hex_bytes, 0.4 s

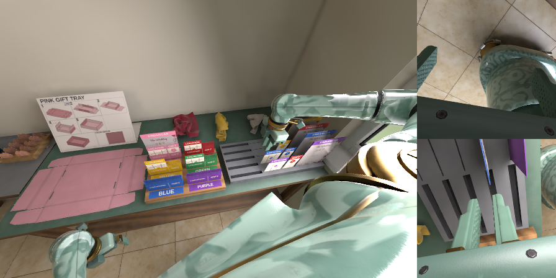R 254 477 389, -1 100 0, 18 0 -98, 16. L -383 699 35, 0 100 0, 85 0 53, 110. Base. Head -32 48. Camera 1434, 0 74 67, 100 0 0

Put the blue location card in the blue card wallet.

A6F83E880800800800DAB800800800800800800000800800800800800
